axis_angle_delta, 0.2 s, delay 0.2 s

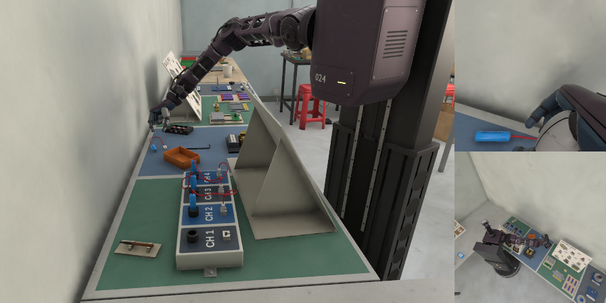R 355 -576 57, 26 43 -86, 85 -52 0, 14, tips 12 20 104, 13 58 105, 5 36 62, -8 33 55, -18 33 50. Base. Camera 681 497 460, -46 -79 -41, -86 50 0

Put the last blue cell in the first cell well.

position: 1.6 0.0 -2.6; rotation: -0.55 0.19 -0.81 0.8; gripper: 1.5; thumb: 0.0 -0.1 0.0; index: 0.0 0.0 0.0; middle: 0.0 0.0 0.0; ring: 0.0 0.0 0.0; little: 0.0 0.0 0.0
base: 0.0 0.0 0.0
